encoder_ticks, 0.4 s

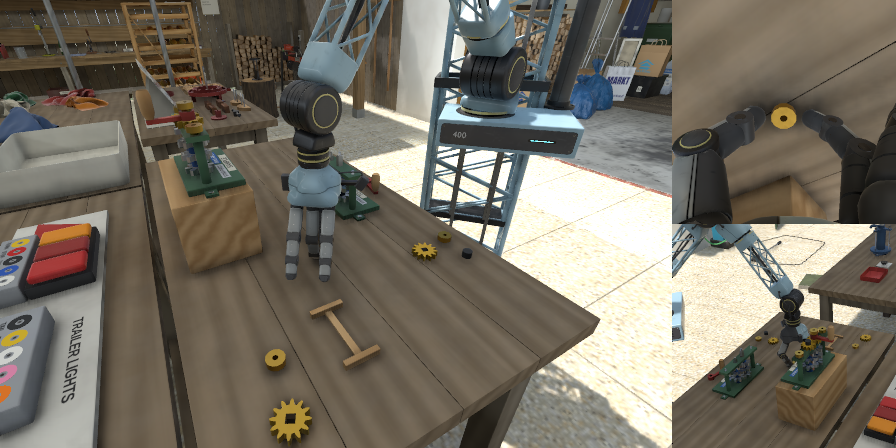R joints 26 38 -2 107 2 35 -44, 629 -295 25, 0 0 -100, 97 25 0, 42, tips 0 -34 176, 30 121 160, 0 31 178, -30 125 157. Torso joints 450. Base. Camera 1179 -36 436, -79 -31 -52, -36 93 -2
2343,2482,2026,3266,2073,2445,1552,42,0,-34,176,30,121,160,0,31,178,-30,125,157,450,0,0,2048

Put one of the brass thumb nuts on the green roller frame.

2343,2486,2027,3266,2073,2440,1552,42,0,-34,176,30,125,156,0,32,178,-30,124,156,450,0,0,2048
